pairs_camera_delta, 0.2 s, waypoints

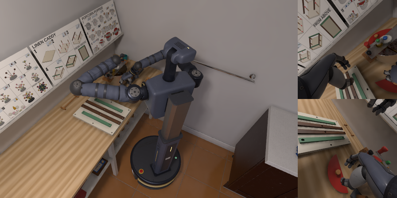R -197 -122 1599, -6 66 75, -99 4 -11, 40, tips 15 19 124, 24 74 125, 6 74 125, -10 41 66, -21 39 59. L -318 -185 1414, -7 66 75, 86 43 -29, 34, tips 15 -22 125, 24 -71 125, 6 -72 125, -10 -40 66, -21 -39 59. Base. Camera 2090, 7 -66 -75

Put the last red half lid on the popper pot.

R: position x=-11 y=+14 z=+14 rotation rx=-0.2 ry=-1.3 rz=-0.9 grip=+1 thumb thumb_x=+0 thumb_y=+0 thumb_z=+0 ring ring_x=+0 ring_y=+0 ring_z=+0 little little_x=+0 little_y=+0 little_z=+0 | L: position x=+1 y=+10 z=+1 rotation rx=-0.5 ry=+1.2 rz=+0.9 grip=-1 thumb thumb_x=+0 thumb_y=+0 thumb_z=+0 middle middle_x=+0 middle_y=+0 middle_z=+0 ring ring_x=+0 ring_y=+0 ring_z=+0 little little_x=+0 little_y=+0 little_z=+0 | base forward=+0 left=+0 turn_left=+0.0
